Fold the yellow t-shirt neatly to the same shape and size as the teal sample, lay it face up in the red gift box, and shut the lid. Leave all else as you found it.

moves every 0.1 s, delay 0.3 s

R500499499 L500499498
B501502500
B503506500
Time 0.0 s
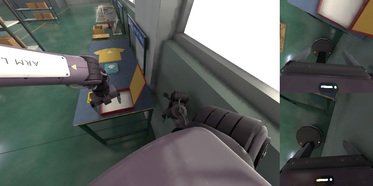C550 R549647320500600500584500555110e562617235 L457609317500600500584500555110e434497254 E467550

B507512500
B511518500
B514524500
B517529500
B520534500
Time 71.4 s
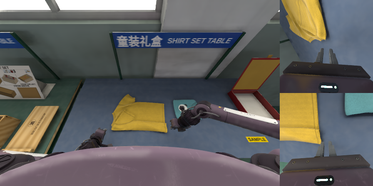C555 R557670294483598500598517499014e624567256 L438670289500581559469556423018e373571249 E500554

R499494510501490499500 L504490517495498499500
R499493512501489499500 L505489520494497498500
R498493513502488498500 L506488520493497498500
R498493513502488498500 L505488521493497498500
R498493514502488498500 L505490522493497498500
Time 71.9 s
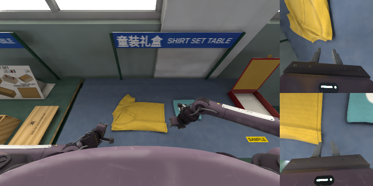C555 R557668299484599500598516514032e623568260 L440666297500585553473551418038e371566249 E500554

R498493514502487498500 L506492522493497498500
R498494516502485498500 L507494525492496499500e513509534
R497495518502484498500 L509496529491496499500
R497496520502483498500 L510498531491496499500
R497498521502482499500 L511500531491496499500
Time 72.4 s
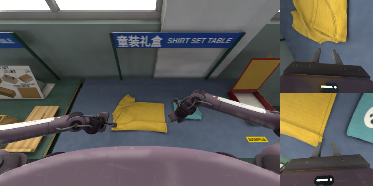C555 R556664307488599500592511539032e620569266 L444661310501591542480541411038e374566259 E500554

R497499520501482499500 L512500531492497500500
R496499519500482498500 L512500532493497500500
R496499520500482498500e485499522 L513500532493497500500
R496499520500483499500 L514500532493498499500
R497499521500483499500 L514500532493498499500
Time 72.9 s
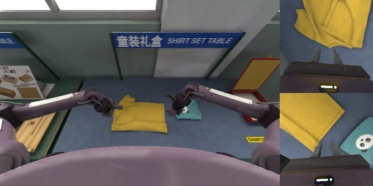C555 R554663318491600498574508567032e614570275 L450661328499596527486527405038e386572277 E500554

R496499521500482499500 L514500532493497500500
R496499521501482499500 L514500532493497500500e537498530
R496499520501482499500 L515501532493497500500
R496499521500483498500 L516501533493497500500
R496499521500483498500 L517501532493498499500
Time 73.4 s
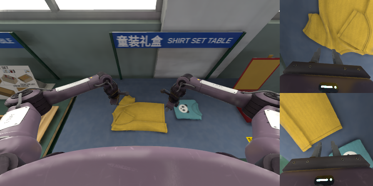C555 R552663329493600495550507586032e607570283 L457661344499599515491514401038e399573289 E500554

R496499519500484499500 L515501529494498499500
R497499517500486499500 L513502525495497500500
R497498514501488499500 L511501521496498500500e558489514
R498499508501492499500 L507500513498499500500e547490510
R499499504501495500500 L503498508499499500500
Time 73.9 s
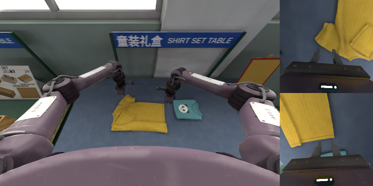C555 R550663340498600494520507598032e598569291 L466662362500600501496501400038e423572302 E500554

R499499503500496500500 L502503502499499500500
R498499504500497500500 L503507499499498500500e537500499
R498499504500497499500 L502503501499499500500e541498498
R499499503500496499500 L504492512501500500500e535495497
R499499503500496500500 L507491512e519493499
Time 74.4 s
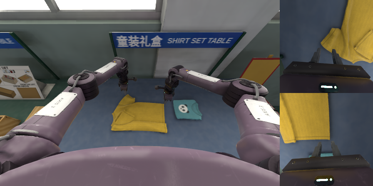C555 R549663346499600494507506600032e592568295 L470665368500600495499495400038e448568306 E500554

R498499503500497500500 L501496501498500500500e507495500
L496499494e502499500
Le501503499
hold
hold
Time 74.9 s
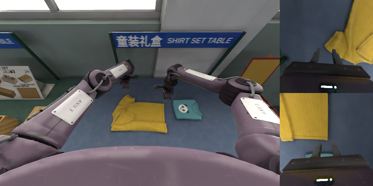C555 R549663348500600494501506600032e589567296 L471663373500600494499494400038e456565305 E500554

hold
hold
R499504498e497504502 L498503496e502506499
R499512498e497511502 L497511496e502514499
R499518499e496518502 L498518496e503522498
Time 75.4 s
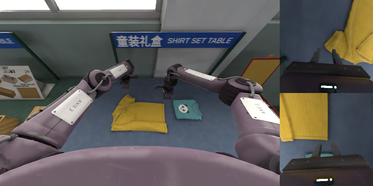C555 R549663348500600494501506600032e590567297 L472664373500600494499494400038e457565305 E500554

R499520500e496521502 L499520496500500500500e504525498
R499519499e497521502 L499518496e503523499
R500513498e498517501 L499512496e501517500
L498504496e501509500
Le501503499
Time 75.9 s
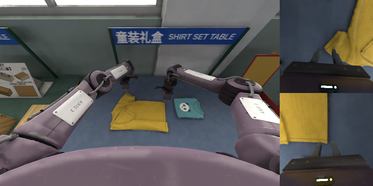C555 R549664348500600494501506600032e589566297 L471664373500600494499494400038e457565305 E500554

R499499499
hold
hold
R499501498 L499500496
R499503497 L498502494
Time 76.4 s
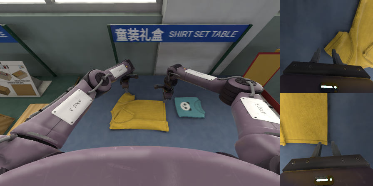C555 R549663348500600494501506600032e590567297 L471664373500600494499494400038e457565306 E500554

R499505496 L497505493
R499507496 L497506493
R499508496 L497507494
R499508497500499500500 L497507494501499500500
R499508498 L498508495
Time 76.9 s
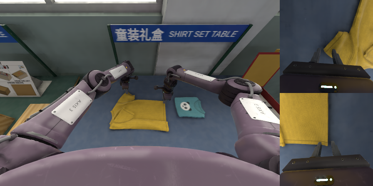C555 R549666347500600494501506600032e590568297 L471666372500600494499494400038e456566305 E500554

R499508498 L498507496
R500506498 L499505496
R500504499 L499503496
hold
hold
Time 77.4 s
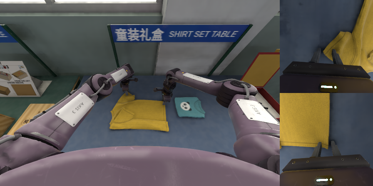C555 R549670346500600494500506600031e588570296 L471671372500600495500495400038e457569304 E500554

R499502498500500500468 L499501495499500500462
R499502497 L499501494
R500502496499500500500 L499502492
R500502494 L499501490
R500502495499500500500 L499501489498501500500
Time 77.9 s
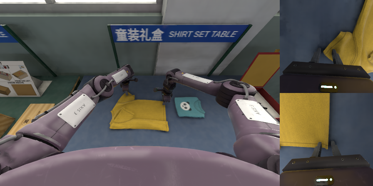C555 R549671347500600494500506600031e588570297 L471671372500600495500495400038e458570304 E500554

R500502496 L499501493
R500502496499500500500 L499501493499500500500
R500502494498500500500 L499501492
R499502493 L499501491499500500500
R499502492 L499501490
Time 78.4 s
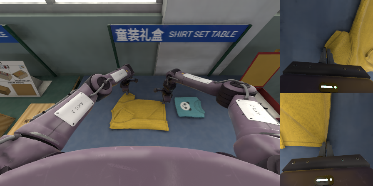C555 R549671345500600492500508600002e589570297 L471671370500600493499493400002e456569305 E500554

R500502492498500500500 L499501489499500500500
R500502493
hold
hold
L498501493499500500500
